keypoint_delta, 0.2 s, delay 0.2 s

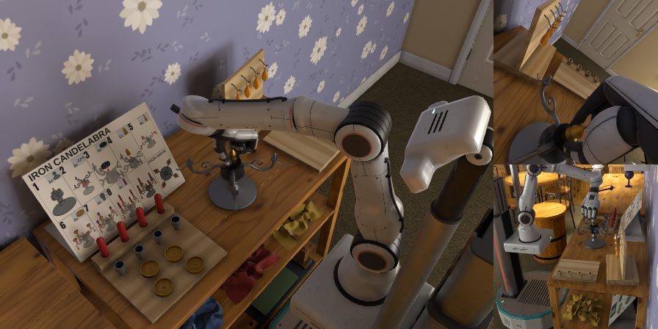R -30 983 980, 2 100 0, 70 -1 71, 10, tips 19 44 177, 23 88 178, 9 63 99, -14 58 88, -30 58 79. Base. Camera 1154, 1 72 69, 100 -1 0

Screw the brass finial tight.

R499499501496501495505501504t496496500i505503500m500500499r500500500l500500499 B500500500
